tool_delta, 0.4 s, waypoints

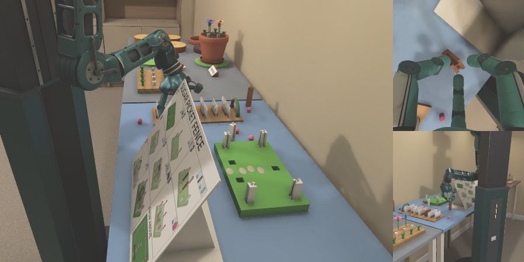R -55 465 821, -8 93 -37, -94 -20 -28, 31, tips 0 -23 153, 21 12 153, -20 12 153. Base. Camera 559, 3 51 86, 100 -5 0

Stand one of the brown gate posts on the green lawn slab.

R495497512500500500486t500507499i493495499m507496499 B500500500
